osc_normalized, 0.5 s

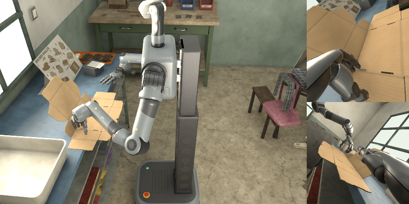R 377 -315 868, 31 56 -77, 36 68 64, 28, tips 57 103 74, 33 143 97, 6 153 101, -22 144 97. L 486 110 886, -1 -1 -100, -57 82 -1, 59, tips 17 -9 124, 27 -84 125, 6 -85 124, -16 -85 121. Base. Camera 38 1290 1981, 3 -79 -61, -100 -2 -2

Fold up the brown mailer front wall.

[-0.571, 0.248, -0.245, 0.248, -0.145, -0.064, 0.41, 0.000, 0.000, 0.000, 0.000, 0.000, 0.000, 0.000, 0.000, 0.000, 0.000, 0.000, 0.000, -0.075, -0.392, 0.018, -0.013, 0.010, -0.571, -0.22, 0.000, 0.000, 0.000, 0.000, 0.000, 0.000, 0.000, 0.000, 0.000, 0.000, 0.000, 0.000, 0.000, 0.000, 0.000]
